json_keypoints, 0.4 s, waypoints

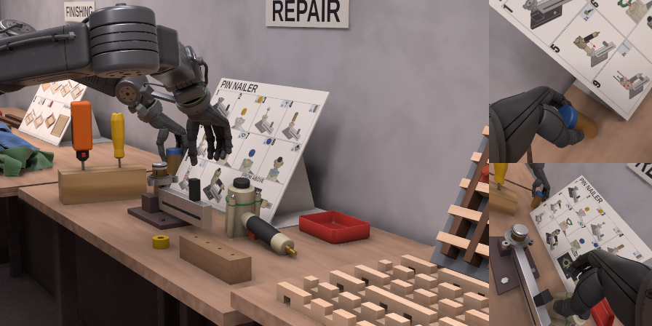R 512 -204 148, 0 1 -100, 89 46 1, 53, tips 13 7 104, 18 72 105, 4 72 105, -10 72 102, -24 74 92. L 661 206 67, -1 0 -100, -97 24 1, 31, tips 13 -18 105, 17 -63 106, 3 -61 106, -10 -56 102, -23 -57 92. Base. Camera -239 -1509 422, 53 82 -19, 84 -54 0
{"right": {"points": [511.8, -205.1, 268.2, 480.1, -221.3, 148.0, 544.3, -187.6, 148.4], "thumb": [12.9, 6.6, 104.2], "index": [17.9, 71.8, 105.2], "middle": [3.6, 71.7, 105.0], "ring": [-10.5, 71.7, 102.4], "little": [-23.5, 73.8, 92.0]}, "left": {"points": [662.5, 205.5, 187.1, 636.5, 211.9, 67.3, 686.3, 199.4, 66.8], "thumb": [13.1, -18.2, 104.5], "index": [17.4, -62.6, 105.6], "middle": [3.0, -61.5, 105.6], "ring": [-10.5, -55.6, 102.1], "little": [-22.9, -56.8, 92.1]}, "base": [0.0, 0.0, 0.000]}

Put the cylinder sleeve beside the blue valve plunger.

{"right": {"points": [511.8, -205.4, 268.1, 479.6, -221.7, 147.9, 544.7, -187.6, 148.3], "thumb": [13.0, 5.7, 103.8], "index": [17.9, 72.5, 105.1], "middle": [3.6, 72.2, 104.9], "ring": [-10.4, 71.9, 102.4]}, "left": {"points": [662.8, 205.3, 179.8, 645.5, 209.8, 59.8, 679.7, 201.0, 59.8], "thumb": [14.1, -41.1, 97.5], "index": [17.4, -48.7, 102.6], "middle": [3.7, -53.6, 102.6], "little": [-22.8, -56.7, 92.1]}, "base": [0.6, 0.9, 0.000]}
